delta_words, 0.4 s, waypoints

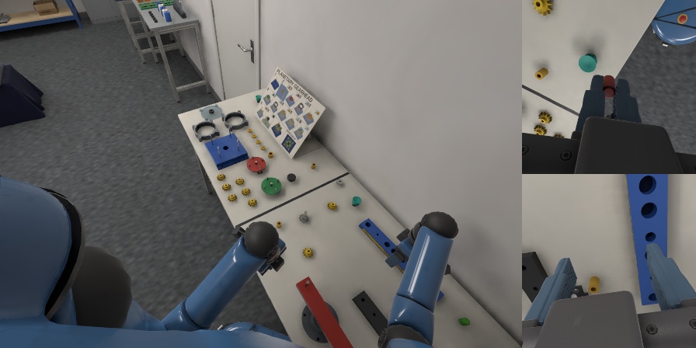R 465 794 277, -1 100 0, 86 1 51, 77. L 29 706 229, 12 99 10, -69 16 -70, 13. Base. Camera 908, 0 78 62, 100 0 0

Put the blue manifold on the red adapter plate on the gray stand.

R right 51 down 33 away 33 tipaway 0 L right 0 close 7 B500500500
